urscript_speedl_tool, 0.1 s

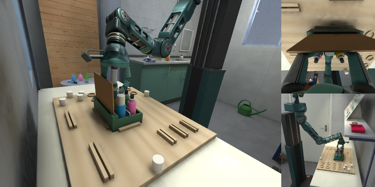R -80 165 440, -1 100 1, -9 -2 100, 20, tips 0 -14 150, 18 10 152, -18 11 151. Base. Camera 1158, 3 35 94, 100 -8 0

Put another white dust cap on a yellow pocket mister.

speedl(in_tool([-0.001, 0.000, 0.047, 0.00, 0.00, 0.00]), a=5)
rq_move(246)
set_thumb([0.000, 0.000, 0.000])
set_index([0.000, 0.000, 0.000])
set_middle([0.000, 0.000, 0.000])
set_base([0.000, 0.000, 0.00])
